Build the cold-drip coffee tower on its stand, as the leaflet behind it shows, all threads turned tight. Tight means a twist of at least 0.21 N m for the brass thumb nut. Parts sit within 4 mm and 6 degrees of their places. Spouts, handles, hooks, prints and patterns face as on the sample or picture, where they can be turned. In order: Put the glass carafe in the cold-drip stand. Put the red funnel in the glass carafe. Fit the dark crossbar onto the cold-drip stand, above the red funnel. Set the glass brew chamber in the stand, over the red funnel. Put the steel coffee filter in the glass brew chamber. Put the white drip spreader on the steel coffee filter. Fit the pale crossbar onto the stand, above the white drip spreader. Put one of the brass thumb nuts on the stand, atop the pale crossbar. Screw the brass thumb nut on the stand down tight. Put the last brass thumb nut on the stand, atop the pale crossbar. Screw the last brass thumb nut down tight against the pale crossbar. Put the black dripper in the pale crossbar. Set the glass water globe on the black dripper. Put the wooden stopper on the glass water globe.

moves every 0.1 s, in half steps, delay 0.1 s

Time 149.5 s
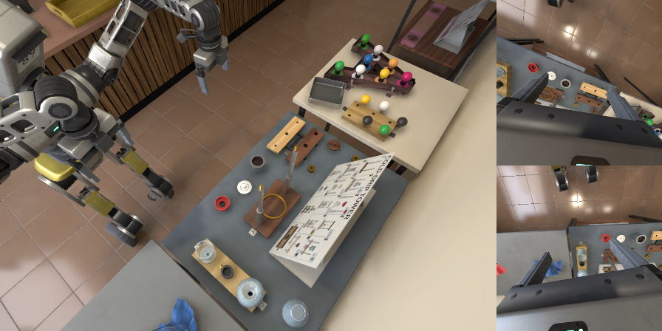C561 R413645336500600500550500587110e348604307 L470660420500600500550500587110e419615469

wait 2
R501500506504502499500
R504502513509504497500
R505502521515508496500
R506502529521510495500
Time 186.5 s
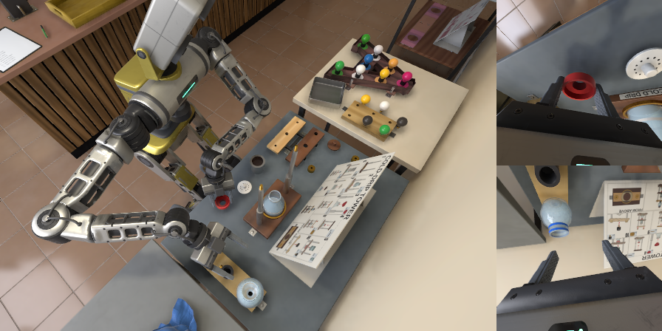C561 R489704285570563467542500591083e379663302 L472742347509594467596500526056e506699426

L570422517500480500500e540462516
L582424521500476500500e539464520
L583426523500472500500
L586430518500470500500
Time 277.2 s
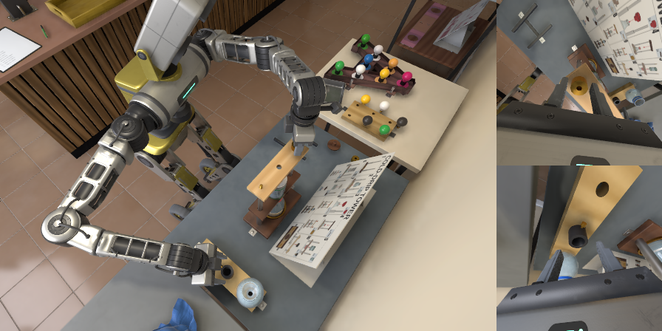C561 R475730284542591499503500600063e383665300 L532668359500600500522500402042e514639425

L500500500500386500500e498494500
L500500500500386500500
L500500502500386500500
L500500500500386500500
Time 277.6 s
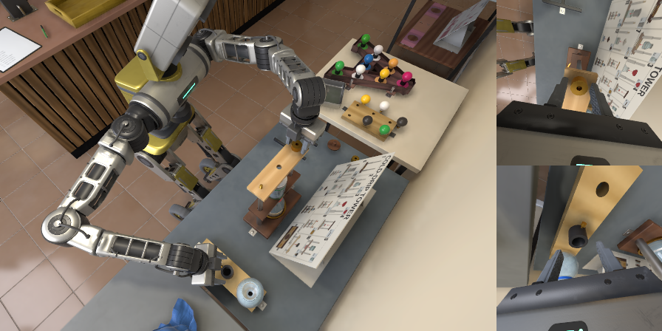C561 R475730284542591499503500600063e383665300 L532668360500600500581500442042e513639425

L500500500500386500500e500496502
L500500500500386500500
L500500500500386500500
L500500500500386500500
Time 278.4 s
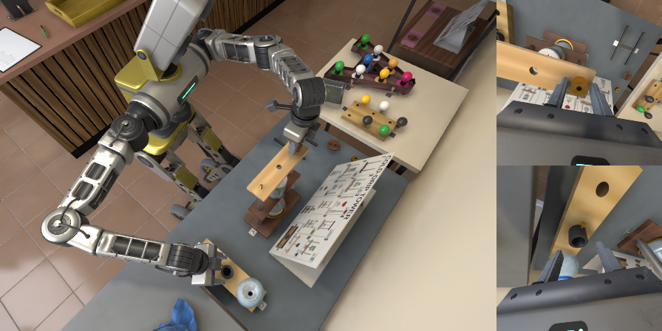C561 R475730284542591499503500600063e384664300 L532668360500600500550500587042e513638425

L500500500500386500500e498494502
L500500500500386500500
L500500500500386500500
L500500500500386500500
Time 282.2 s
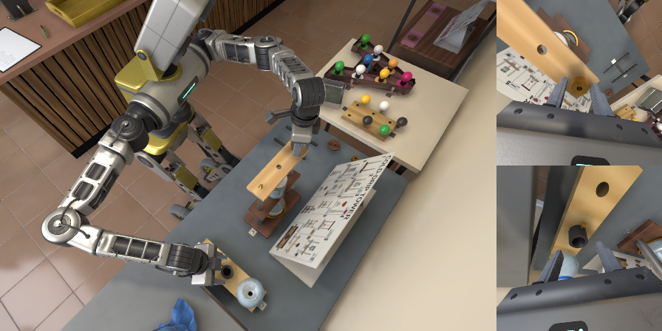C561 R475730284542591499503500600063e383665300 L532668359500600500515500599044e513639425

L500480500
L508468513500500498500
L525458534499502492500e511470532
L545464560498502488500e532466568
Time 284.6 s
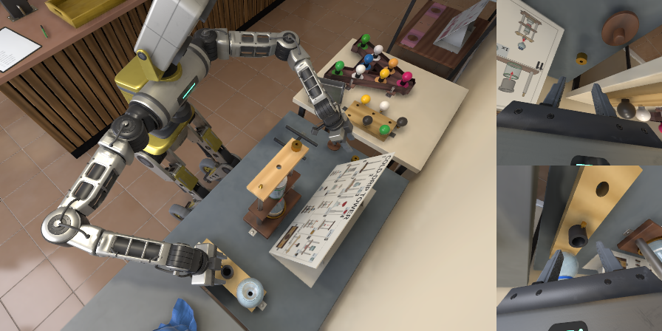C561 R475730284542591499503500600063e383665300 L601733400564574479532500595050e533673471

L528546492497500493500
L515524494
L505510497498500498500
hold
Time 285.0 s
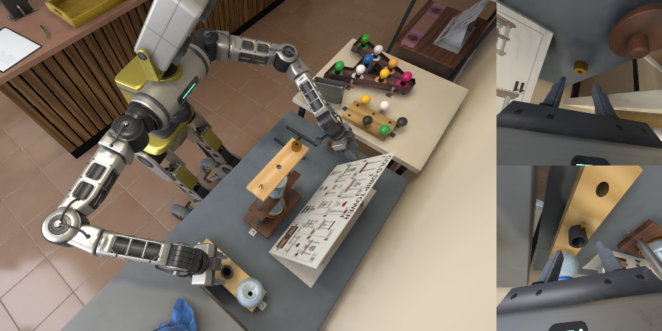C561 R475730284542591499503500600063e383665300 L606742398566571478532500595050e532678467

hold
hold
L502504498
L506508499
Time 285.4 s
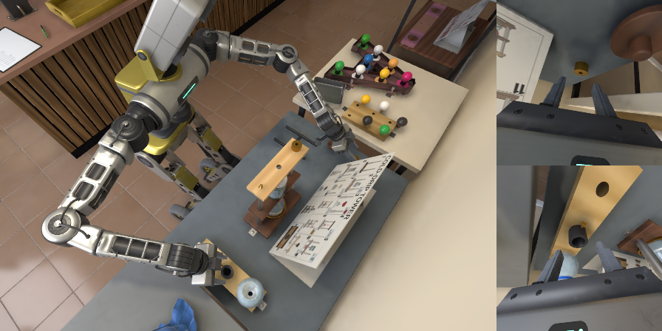C561 R475730284542591499503500600063e383665300 L606742398567571477532500595050e532678467

L509520497
L511528494
L511532494
L513528496
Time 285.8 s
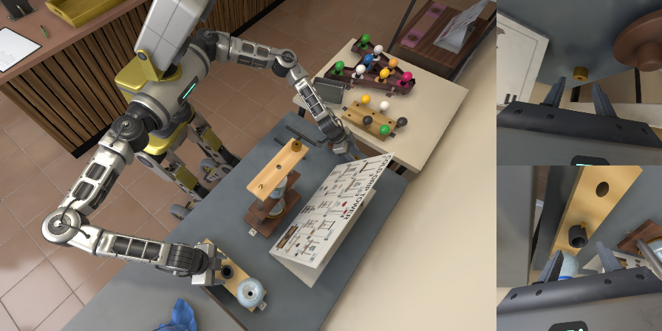C561 R475730284542591499503500600063e383665300 L608747397567571477532500595050e531681464

L511522498
L507512497
L502506498
hold
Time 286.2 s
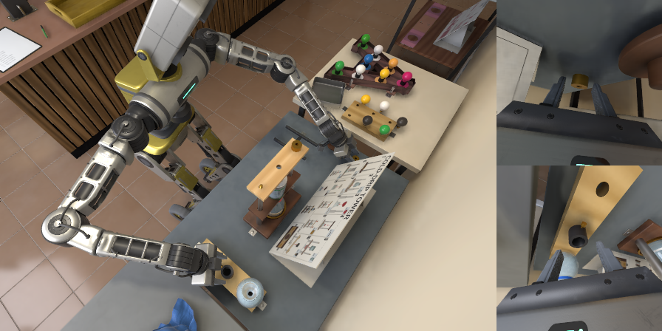C561 R475730284542591499503500600063e383665300 L610751397567571477532500595050e530684460

hold
L500500500500500500460
L500500500500500500460
L500500500500500500460
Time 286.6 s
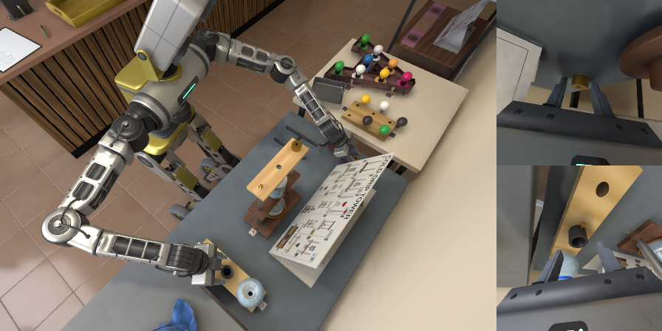C561 R475730284542591499503500600063e383665300 L610751397567571477532500595029e530684459

L500500500500500500490
L500500500500500500490
L500500500500500500490
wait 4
L500488500500502500500
L498470500500504500500
L496440497500508500500e514460525
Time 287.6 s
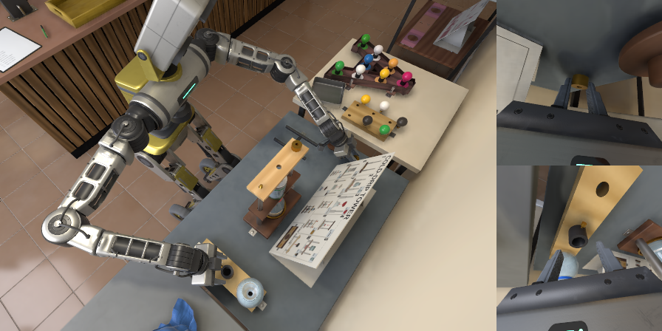C561 R475730284542591499503500600063e383665300 L610748396567571476534500594029e530682461

L493418495500514500500
L483400489500518500500
L472394483500520500500
L459396475500522500500e506446537
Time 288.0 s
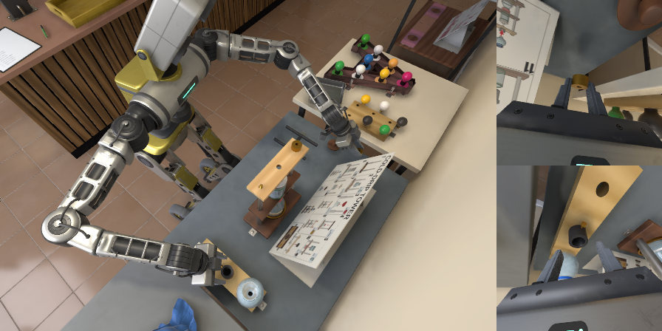C561 R475730284542591499503500600063e383665300 L607732395564571470543500590029e532674467

L446404469500522500500e504444529
L431416461500520500500
L424424458500520500500
L424428456500518500500
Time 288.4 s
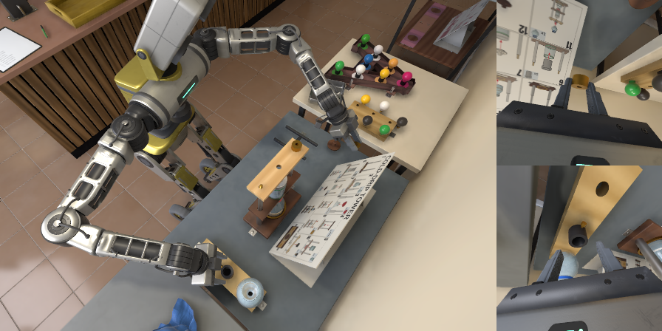C561 R475730284542591499503500600063e384664300 L594712388559571460556500583029e533663474

L427424452500516500500
L427422450500516502500
L431420451500518502500e497458483
L433420451500518500500e495458481
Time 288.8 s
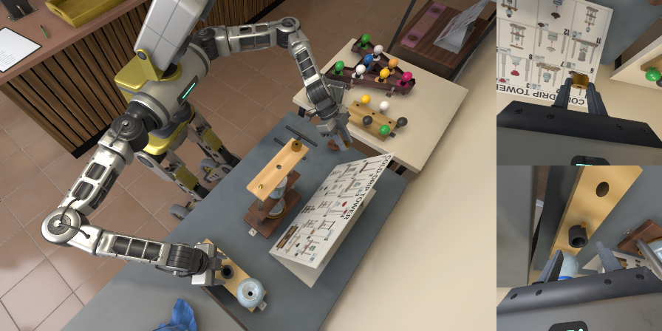C561 R475730284542591499503500600063e384664300 L577694376552571452568500574029e533654473

L435418451500518500500e494458475
L435416451500518500500e493460470
L437416452500516500500e489456466
L435420449500516500500
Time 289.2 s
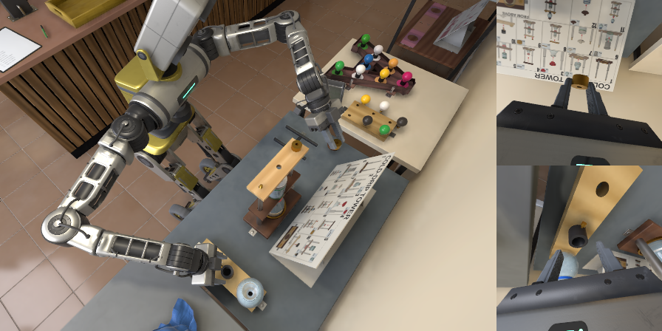C561 R475730284542591499503500600063e384664300 L565678367546571447576500566029e532647469

L433420447500518500500
L428428446500518500500
L422434443498518500500
L416446440498518500500
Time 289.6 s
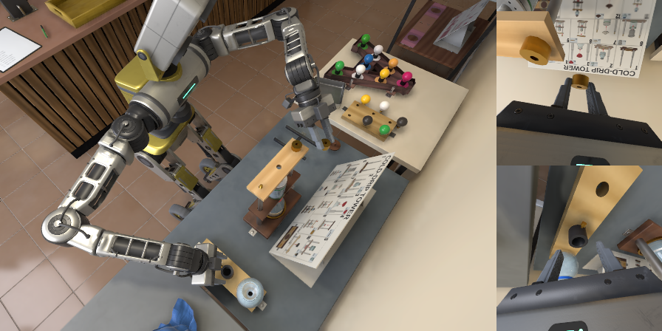C561 R475730284542591499503500600063e383665300 L550662356539571442583500555029e529639460

L414456440500516500500e474468445
L409472437500514500500e471470441
L405490436500512500500e471480441
L405506436498514500500e473492441
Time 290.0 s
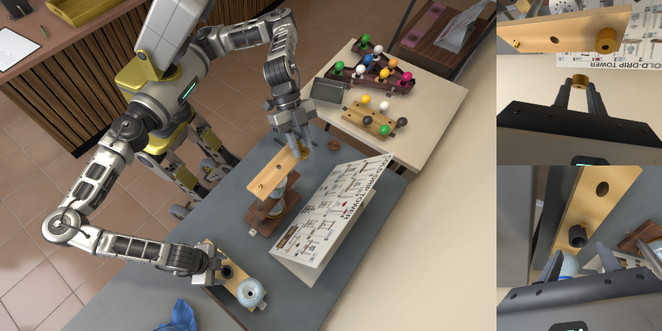C561 R475730284542591499503500600063e383665300 L531654343532571437589500545029e523632448

L406516439498516500500e475500443
L412522444500514500500e472502445
L423526451500510500500
L446524467500506500500
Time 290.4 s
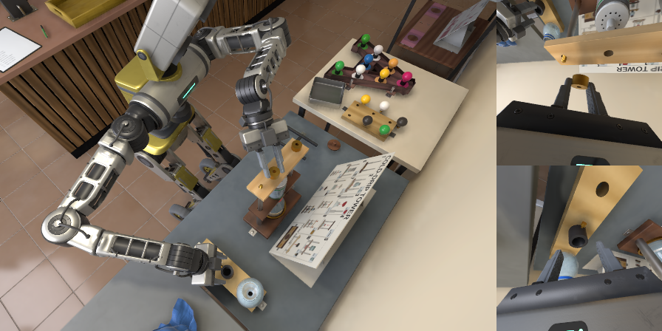C561 R475730284542591499503500600063e383665300 L512658330526571435593500536029e518632436

L470520483
L489510494
L496504497
L498500500500502500500
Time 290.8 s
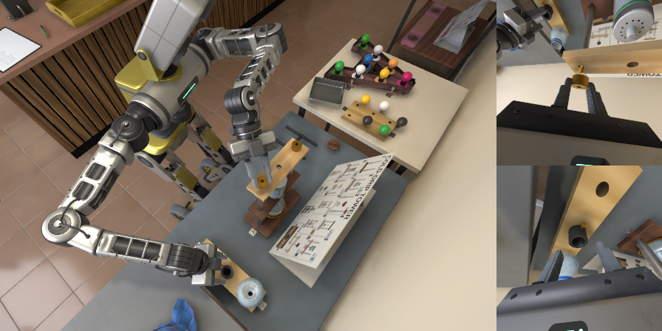C561 R475730284542591499503500600063e383665300 L506661326525571434594500535029e515633430

L500500500
hold
hold
L500504502
L500510502
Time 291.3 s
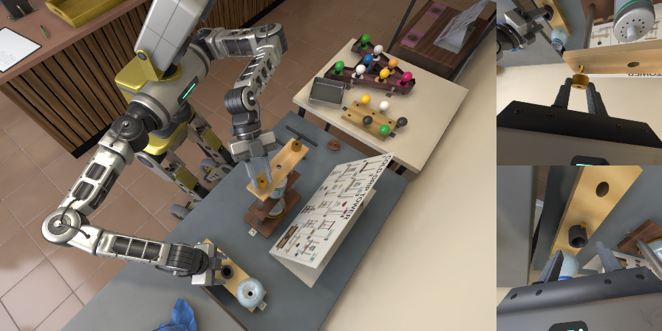C561 R475730284542591499503500600063e383665300 L506661326524571434594500534029e515633431

L500514502
L500512500
L500512500
L500510500
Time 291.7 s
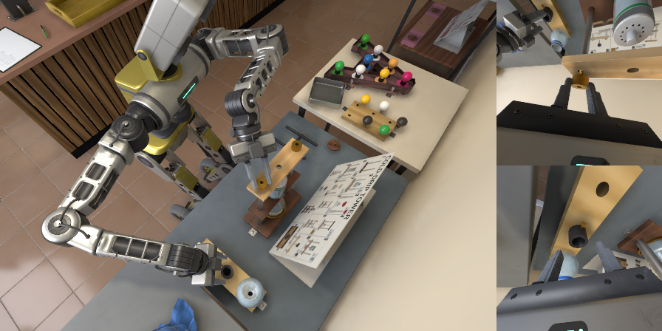C561 R475730284542591499503500600063e383665300 L506664326524571434594500534029e516634431

L500508500
hold
hold
L502500498500500500516
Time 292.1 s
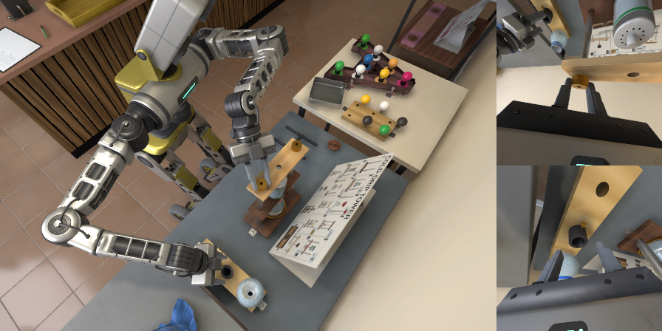C561 R475730284542591499503500600063e383665300 L506665327524571434594500534028e516635431

hold
hold
L498502500
R500492500 L497496506
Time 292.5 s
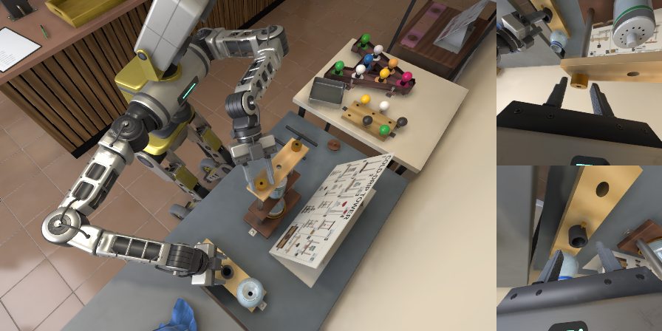C561 R475730284542591499503500600063e383665300 L506665326524571434594500534044e516635431

R500480502500504502500 L494486513
R501456508499508504500 L493470531
R501432516501510506500 L493458556
R502412529502514511497 L504458580500498500500e522470568
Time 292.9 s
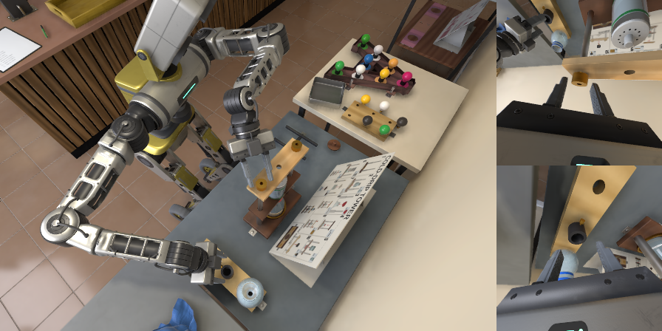C561 R475725284541591498506500600063e383664300 L505662330524571434594500534044e517633433

R501404543502522514500 L521474598502496502500e529480586
R506402552503526517497 L538492605504496503500e535498597
R510402554503524517500 L548506607e535512601
R516402553504522515500 L553520600504498501500e530520602
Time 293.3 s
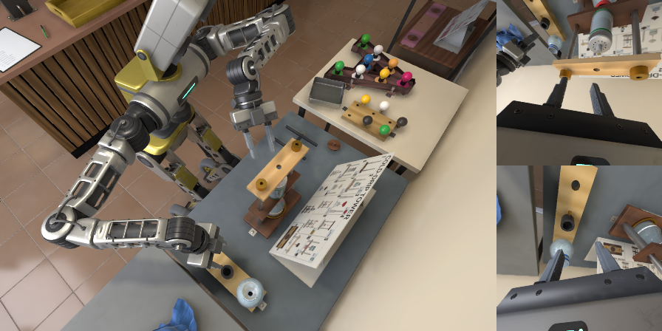C561 R476703294530595494523499597058e390661298 L510656352525572435593500536044e524630456

R522402550504522515500 L558534594504498501500
R532402543506522513496 L565548585504496503497
R540402539506522513500 L571558576506496503500
R547404538506522513500e602446506 L570564570506496503500
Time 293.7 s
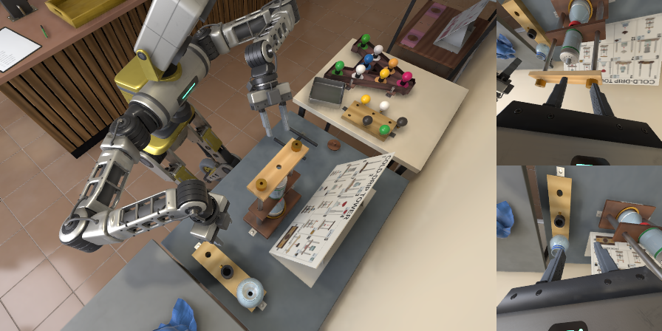C561 R481682304519598493538499592054e408655296 L522664371526573437592500538041e529639476

R551406538506522515500e594426519 L569568564504496501500
R556414543508522513500e586408534 L570572560504496501500
R561424552508524513500e580408545 L572574556504496501500
R561444562506524511497e573416552 L572574554504496503500
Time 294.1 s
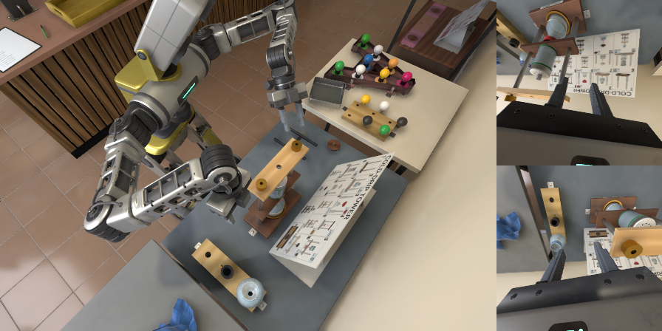C561 R491664312509599495551499586054e423642300 L535677383526575439592500540041e529647487

R558474570506522511500e560428554 L570576554504496503500
R545496562507516509500e545450546 L571578552504496501500
R530504543503510505500 L571576550504496501500
R517506523502504500500 L569578547504496501500
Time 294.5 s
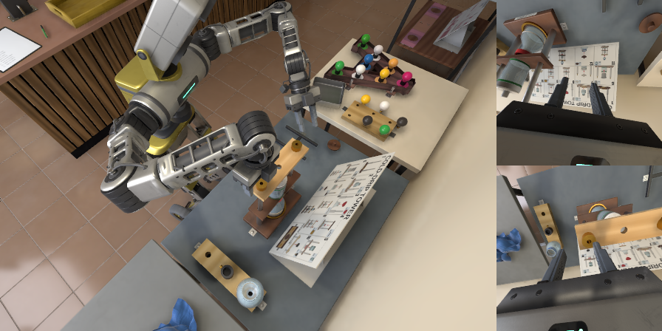C561 R503657325500600499564501577051e437627310 L551693395527577442590500543041e527656498

L570580545504496501500
R502502500 L570582545504496503500
L570582543504494503500e497522508
L570582541504494501500
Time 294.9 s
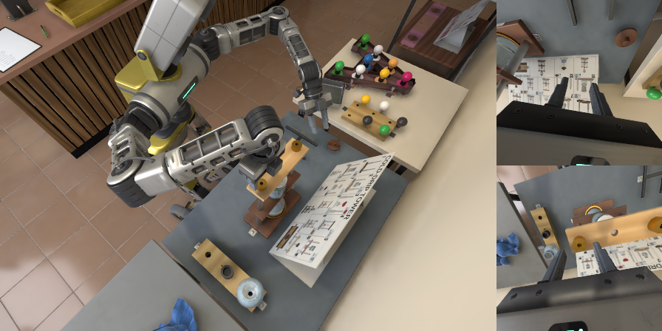C561 R505658328500600500565500576051e439626312 L567713406527579445589501545041e525664503

L569584537504494501500
L565582537504496503500
L561576534504496503500
L549562526504496501500
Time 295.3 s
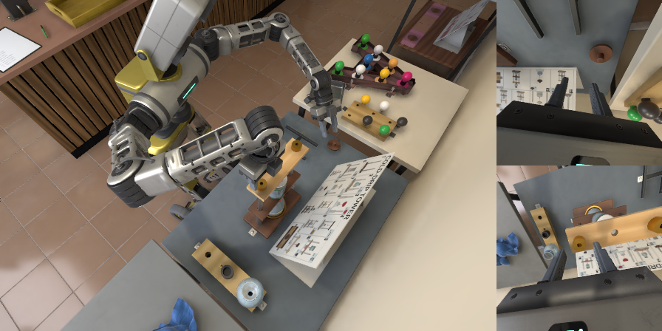C561 R505658328500600500565500576051e439626312 L582730414528581449588501548041e526671499

L532544515
L517522507
L508508503
hold
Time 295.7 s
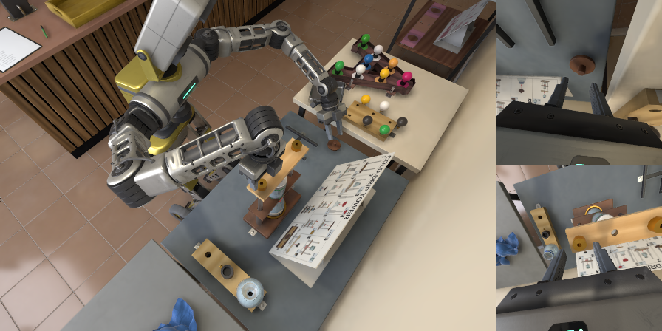C561 R505658328500600500565500576051e439626312 L588738417528582450587500550041e527674497

hold
R500502500500498500500
R500504500500496500500
R500508500500490500500
R500512500500486500500
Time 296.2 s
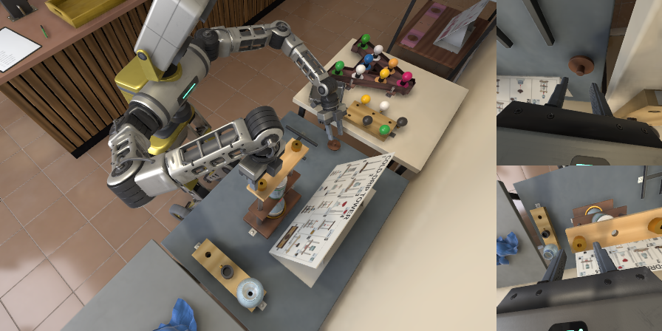C561 R505658328500600500564500577051e439627312 L588739417529582450587500550041e527674497

R500516500500484500500
R500520500500482500497
R500526502500486500500
R502530502
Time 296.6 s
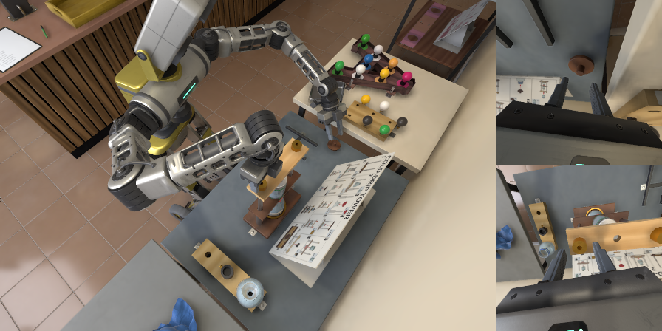C561 R505661328500600500555500584048e439629311 L588739417529582450587500550041e527674497

R500524500500498500500
R500518498
hold
hold
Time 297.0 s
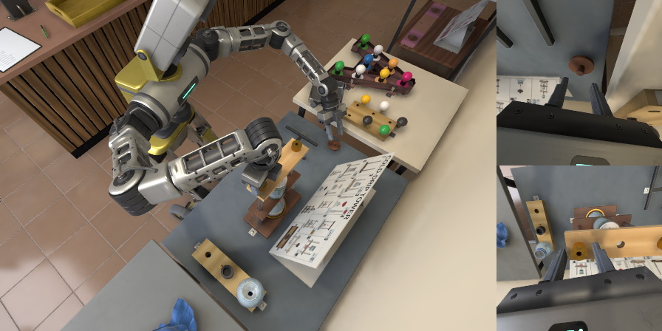C561 R505667328500600500552500585048e438631309 L588738417529582450587500550041e527674497

hold
R500500502500500500460
R500500500500500500460
R500500500500500500470
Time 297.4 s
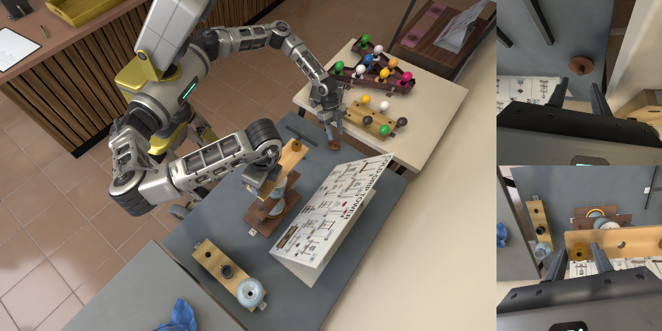C561 R505667328500600500552500585030e438631309 L588739417529582450587500550041e527674497

hold
hold
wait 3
R500500500500542500500e495490503
R500500500500586500500
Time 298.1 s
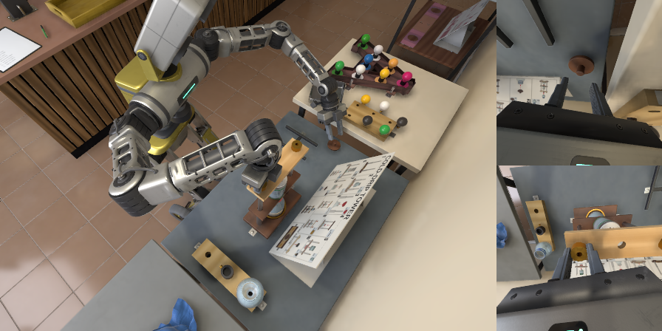C561 R505667328500600500552500585028e438631309 L588739417529582450587500550041e527674497

R500502500500606500500
R500502500500606498500e493484505
R500502500500606500500
R500500500500606500500
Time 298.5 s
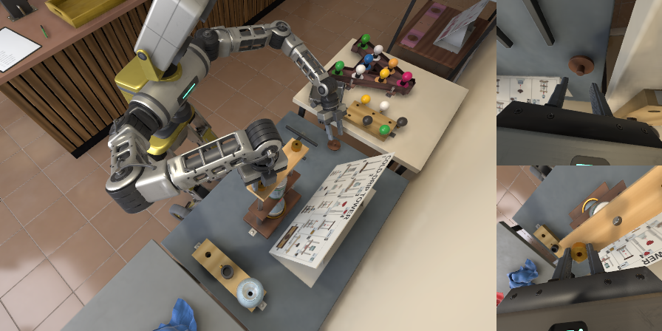C561 R505667328500600500597500523028e437627310 L588739417529582450587500550041e527674497

R500500500500606500500e495484507
R500500500500606500500
R500502500498606500500
R500502500498600500500e494484509
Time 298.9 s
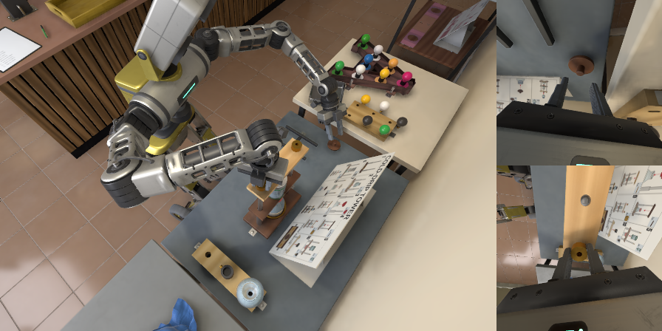C561 R505667328500600500590500457028e436625311 L588739417529582450587500550041e527674497

R500500500500564500500
hold
hold
hold
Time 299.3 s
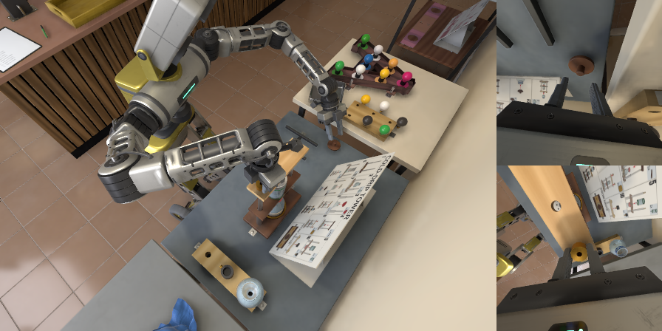C561 R505667328500600500560500420028e436623313 L588739417529582450587500550041e527674497

R498500500500462500514
R498500500500424500500
R500500500500400500500e503512492
R500502500500392500500
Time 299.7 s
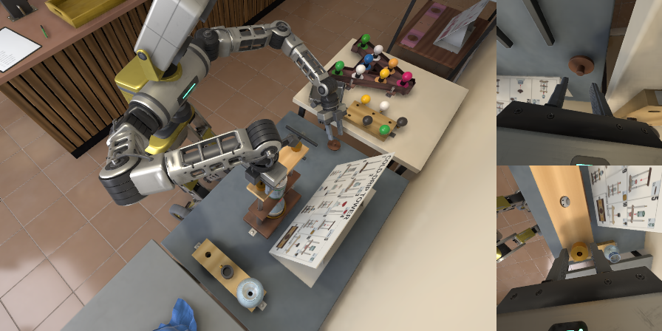C561 R505667328500600500579500439042e436624312 L588739417529582450587500550041e527674497

R500500500500388500500
R500500500500386500500e505516493
R500500500500386500500
R500500500500386500500
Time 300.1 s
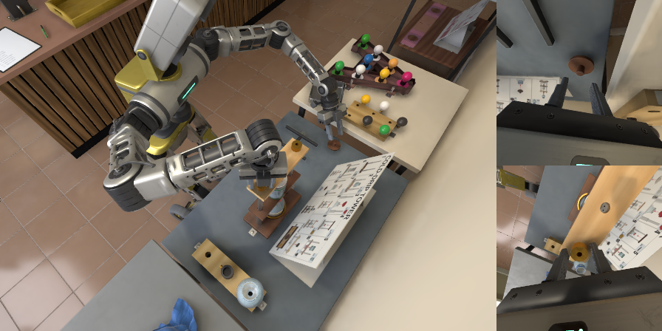C561 R505667328500600500597500526042e437628310 L588739417529582450587500550041e527674497

R500500500500386500500e503514494
R500500500500386500500
R500500500500386500500
R500500500500386500500e505512497
